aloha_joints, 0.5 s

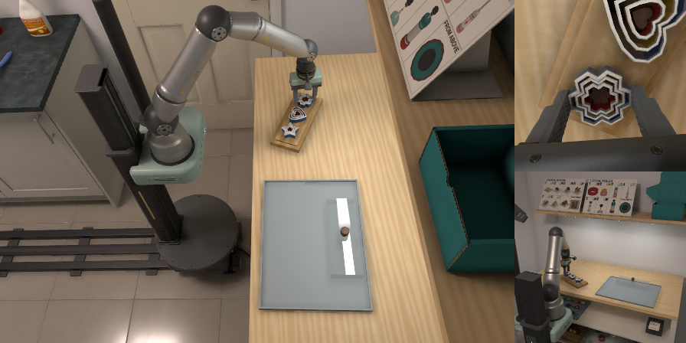R joints -18 32 4 99 -3 49 106, 533 191 935, 0 0 -100, -99 -13 0, 59. Torso joints 511. Camera 445 -937 2087, -6 57 -82, 100 1 -7
[-0.321, 0.555, 0.066, 1.729, -0.052, 0.860, 1.854, 0.54, 0.511]

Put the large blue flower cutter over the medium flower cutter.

[-0.321, 0.555, 0.066, 1.730, -0.051, 0.859, 1.854, 0.65, 0.511]
